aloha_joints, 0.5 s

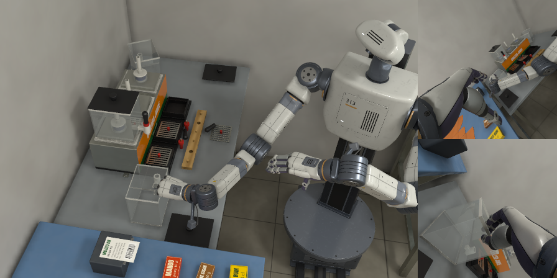R joints 48 14 -7 54 -56 -89 43, 648 -523 156, -31 -61 -73, 48 -76 43, 4, tips 14 36 124, 23 55 124, 4 56 126, -11 43 56, -22 42 51. L joints 84 7 -42 69 97 -82 -30, 574 -88 458, 0 -36 -93, 0 93 -36, 96, tips 15 12 123, 21 -106 124, 4 -106 125, -13 -107 122, -28 -104 102. Torso joints 620. Base. Camera 1433 153 1527, -59 -35 -73, -52 85 1
[1.473, 0.129, -0.733, 1.200, 1.688, -1.426, -0.532, 1.00, 0.015, 0.012, 0.123, 0.021, -0.106, 0.124, 0.004, -0.106, 0.125, -0.013, -0.107, 0.122, -0.028, -0.104, 0.102, 0.843, 0.246, -0.119, 0.937, -0.976, -1.551, 0.757, 0.05, 0.014, 0.036, 0.124, 0.023, 0.055, 0.124, 0.004, 0.056, 0.126, -0.011, 0.043, 0.056, -0.022, 0.042, 0.051, 0.620, 0.000, 0.000, 0.000]

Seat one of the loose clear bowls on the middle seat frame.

[1.473, 0.129, -0.733, 1.203, 1.688, -1.426, -0.531, 1.00, 0.015, 0.012, 0.123, 0.021, -0.106, 0.124, 0.004, -0.106, 0.125, -0.013, -0.107, 0.122, -0.028, -0.104, 0.102, 0.735, 0.286, -0.083, 1.242, -0.873, -1.532, 0.551, 0.32, 0.015, 0.023, 0.124, 0.024, 0.069, 0.125, 0.006, 0.069, 0.125, -0.010, 0.040, 0.066, -0.021, 0.040, 0.056, 0.620, 0.000, 0.000, 0.000]
